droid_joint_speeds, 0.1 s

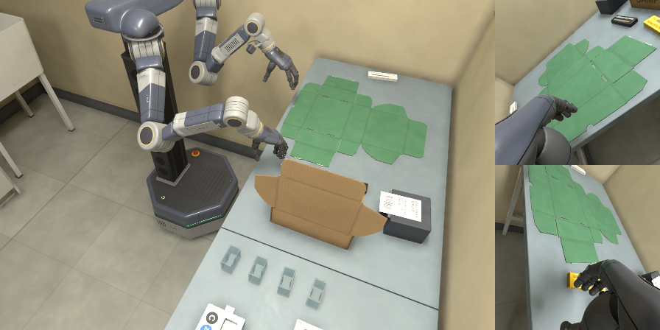R joints 53 58 -52 82 67 -88 -39, 545 -293 959, 3 -9 -100, 66 75 -5, 56, tips 16 15 125, 21 84 126, 4 87 125, -12 85 122, -27 85 110. L joints -67 46 51 114 -42 -98 -11, 458 64 988, 0 0 -100, -100 0 0, 96, tips 15 12 123, 21 -106 124, 4 -106 125, -13 -107 122, -28 -104 102. Torso joints 575. Base. Camera 801 -1036 1783, -27 61 -74, 92 40 0

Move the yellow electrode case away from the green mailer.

[-0.91, 0.63, 0.17, -1.57, 0.50, 0.04, -1.35, 0.42, -0.005, 0.034, 0.003, 0.000, -0.034, 0.000, 0.000, -0.021, 0.000, 0.000, -0.017, 0.000, -0.003, -0.010, 0.005, 0.00, 0.00, 0.00, 0.01, 0.00, 0.00, 0.00, 0.00, 0.000, 0.000, 0.000, 0.000, 0.000, 0.000, 0.000, 0.000, 0.000, 0.000, 0.000, 0.000, 0.000, 0.000, 0.000, 0.000, 0.000, 0.000, 0.00]
